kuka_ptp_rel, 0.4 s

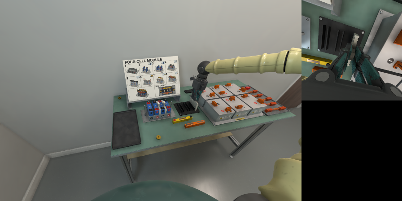R joints 135 55 30 101 -69 -67 26, 721 -450 104, 0 0 -100, 6 -100 0, 12. Torso joints 619. Base. Camera 134 -15 627, 75 -12 -65, -16 -99 0

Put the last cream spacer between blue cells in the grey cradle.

PTP_REL {A1 0.75, A2 -0.09, A3 -0.01, A4 -0.05, A5 0.46, A6 -0.63, A7 -0.17}
GRIP(0.0)
